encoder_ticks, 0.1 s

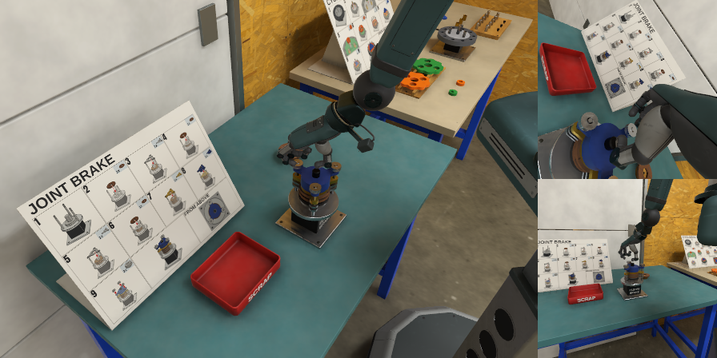R joints -72 45 118 -21 -9, 216 499 176, 10 0 -100, 19 98 1, 24, tips 16 20 107, 16 74 107, 7 44 74. Torso joints 811. Base. Camera -464 642 790, 73 -7 -69, -10 -100 0
1234,2554,3391,1811,1944,24,16,20,107,16,74,107,7,44,74,811,0,0,2048

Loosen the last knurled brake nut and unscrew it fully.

1250,2560,3376,1822,1992,24,16,20,107,16,74,107,7,43,73,811,0,0,2048
